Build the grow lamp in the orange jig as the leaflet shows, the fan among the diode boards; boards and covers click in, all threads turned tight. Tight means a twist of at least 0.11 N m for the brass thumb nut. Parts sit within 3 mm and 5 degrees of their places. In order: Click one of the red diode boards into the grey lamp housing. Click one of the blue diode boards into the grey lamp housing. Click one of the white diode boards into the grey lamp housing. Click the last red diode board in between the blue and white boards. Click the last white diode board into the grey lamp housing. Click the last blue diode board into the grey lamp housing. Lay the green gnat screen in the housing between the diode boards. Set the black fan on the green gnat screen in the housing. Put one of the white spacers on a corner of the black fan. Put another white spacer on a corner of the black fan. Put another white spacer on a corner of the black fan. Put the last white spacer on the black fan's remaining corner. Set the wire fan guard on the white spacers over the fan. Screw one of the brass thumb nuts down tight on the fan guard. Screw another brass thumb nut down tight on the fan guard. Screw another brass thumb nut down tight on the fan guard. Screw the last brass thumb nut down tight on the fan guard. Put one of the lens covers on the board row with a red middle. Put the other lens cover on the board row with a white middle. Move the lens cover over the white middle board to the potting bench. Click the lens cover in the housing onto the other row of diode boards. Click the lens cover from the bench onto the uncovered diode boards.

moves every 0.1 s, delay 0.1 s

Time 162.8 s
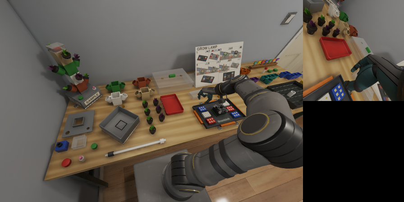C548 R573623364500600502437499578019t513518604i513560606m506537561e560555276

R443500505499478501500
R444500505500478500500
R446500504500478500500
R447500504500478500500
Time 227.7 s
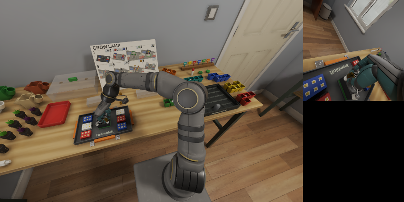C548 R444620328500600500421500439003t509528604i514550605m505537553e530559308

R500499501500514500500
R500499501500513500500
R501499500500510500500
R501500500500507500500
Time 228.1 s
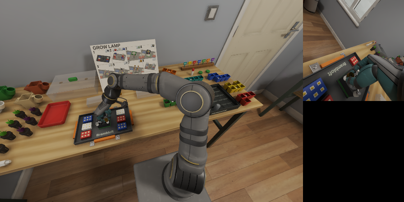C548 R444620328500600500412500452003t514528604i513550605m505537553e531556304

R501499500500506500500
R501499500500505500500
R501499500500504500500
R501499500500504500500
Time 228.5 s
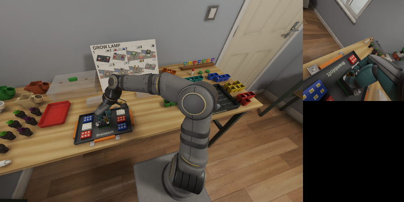C548 R444620328500600500410500457004t515528604i513550605m505537553e531555302

hold
hold
hold
R501499500500504500500
R501499500500508500500
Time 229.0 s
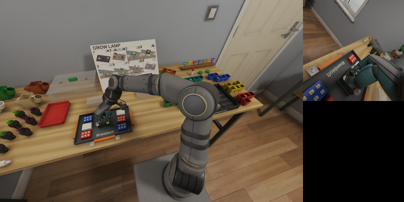C548 R444620328500600500408500460004t515528604i513550605m505537553e531555300

R501499500500511500500
R501499500500512500500
R501499500500512500500
R501499500500512500500
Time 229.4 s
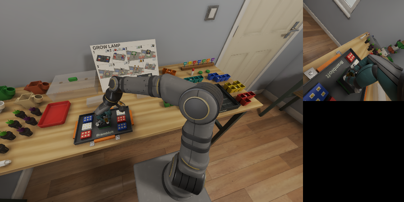C548 R444620328500600500404500472003t515528604i513550605m505537553e531552295

R501499500500511500500t506536479i508467479
R501499500500511500500e499495487
R500499500500511501500
R500499501500511501500
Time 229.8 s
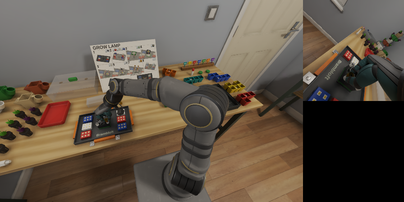C548 R444620328500600500401500484003t514528604i513550605m505537553e530551291

R501499501500510500500
R501499501500510500500
hold
hold
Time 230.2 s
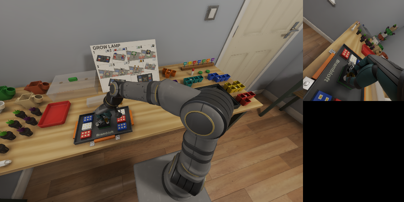C548 R444621328500600500400500498003t513528604i513550605m505537553e529549285

R501499501500501500500
hold
hold
R501499501500504500500
R501499501500507500500
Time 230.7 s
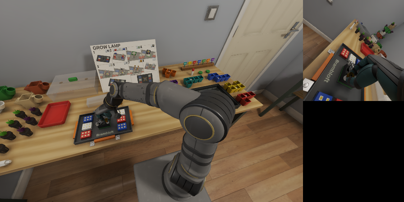C548 R444621328499600500400499500003t513528604i513550605m505537553e529549284

R501499501500509500500
R501500501500510500500
R500500501500510500500
R500499501500509500500
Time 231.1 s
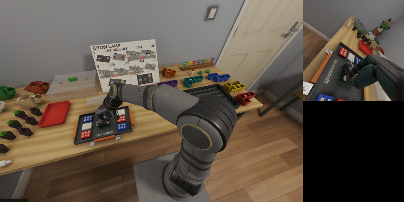C548 R444621328499600500401499511003t512528604i513550605m505537553e525548277

R501499501500506500500
hold
hold
R501499501500501500500
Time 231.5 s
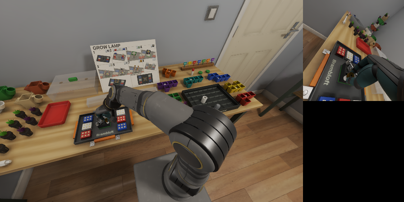C548 R444621328500600500402500517003t512528604i513550605m505537553e522548273

hold
hold
R500499501500503500500e500501498
R500499501500506500500
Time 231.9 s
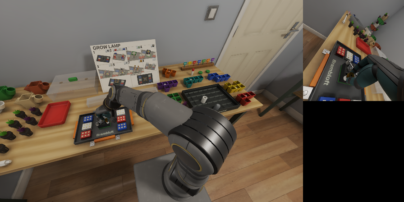C548 R444621328500600500402500518003t512528604i513550605m505537553e522548272

R501499501500508500500t511536479
R501499501500509500500
R501499501500509500500
R501499501500510500500
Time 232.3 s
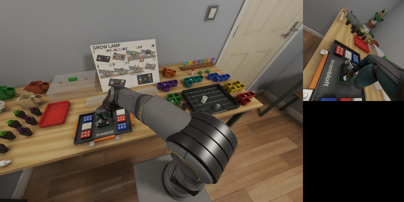C548 R444620328500600500404500527003t513528604i513550605m505537553e519549268

R501499501500512500500
R501499501500512500500
R501499500500509500500
hold
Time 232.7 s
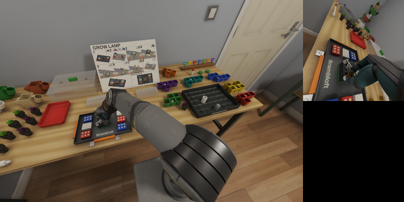C548 R444620328500600501408500540003t513528604i513550605m505537553e517550262

hold
hold
R500499501500504500500
R500499501500508500500
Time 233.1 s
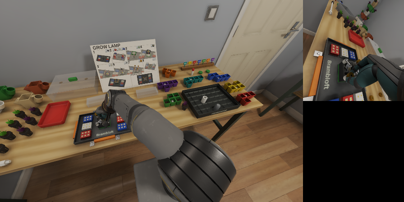C548 R444620328500600500410500543004t513528604i513550605m505537553e516550261

R501499501500511500500
R501499500500513500500
R501499501500514500500
R501499501500514500500
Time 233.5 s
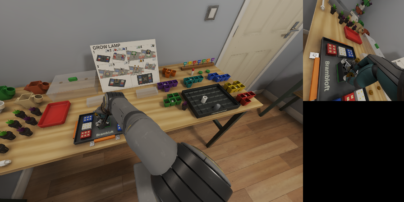C548 R444620328500600501417500556003t513528604i513550605m505537553e513552255

R501499501500510500500
hold
hold
hold
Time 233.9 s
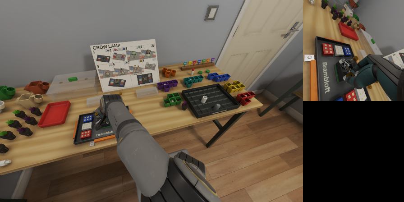C548 R444620328500600501422500563003t514528604i513550605m505537553e510554252

Re505496505
Re514492513
Re520489520
Re521490521
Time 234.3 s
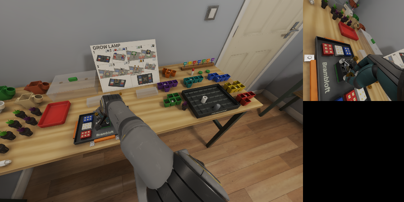C548 R444620328500600501422500563003t516528604i513550605m505537553e514551256

R500499500e519491521
R500499500500501500500e516494518
R500499500500505500500e509497509
R500499500500509500500e500501497
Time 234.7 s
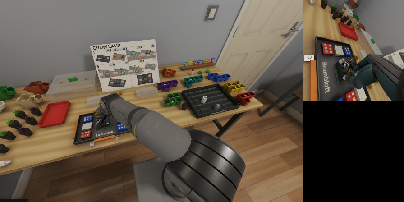C548 R444620328500600500423500564003t516528604i513550605m505537553e520549262

R500499500500513500500
R500499500500514500500t506536479i508467480
R500499500500516501500
R500499500500516501500
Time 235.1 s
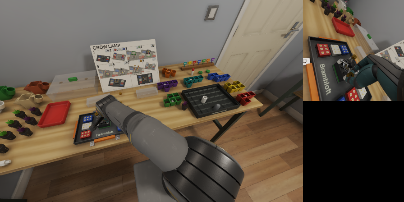C548 R444620328500600500435500576003t513528604i513550605m505537553e517550257

R501499501500511500500
hold
hold
R501499501
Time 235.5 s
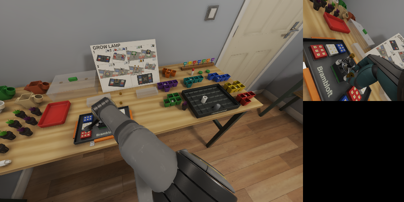C548 R444620328500600501442499581003t512528604i513550605m505537553e514552254

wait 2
Re505496507
Re511493515
Re515492520
Re515494520
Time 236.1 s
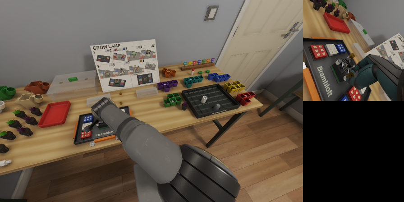C548 R444621328500600501442499581003t512528604i513550605m505537553e518550258

Re514495520
R501499501499503500500e510496515
R501499501500506500500e503498507
R501499501500508500500t511536479
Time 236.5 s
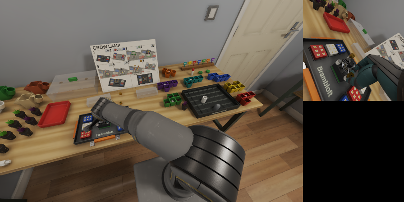C548 R444620328500600500444500583003t511528604i513550605m505537553e521549264

R501499501500507500500
R501499501500505500500
R501499501500504500500
R501499501500504500500
